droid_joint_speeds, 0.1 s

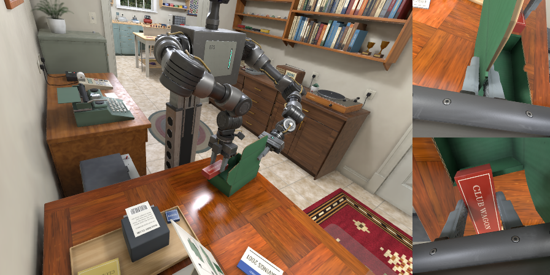R joints 92 31 -116 114 -71 -9 79, 449 -248 131, 1 -9 -100, 100 5 0, 44. L joints 61 23 -86 88 -30 8 53, 517 -60 145, 1 -87 -50, -100 -1 0, 8. Torso joints 786. Base. Camera 874 -783 668, -59 62 -52, 66 74 13

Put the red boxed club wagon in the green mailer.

[-0.09, -0.62, 0.09, -0.24, -0.03, 0.08, 0.41, 0.66, -0.01, -0.01, -0.01, -0.03, 0.01, 0.01, -0.02, 0.96, 0.009, 0.000, 0.000, 0.00]
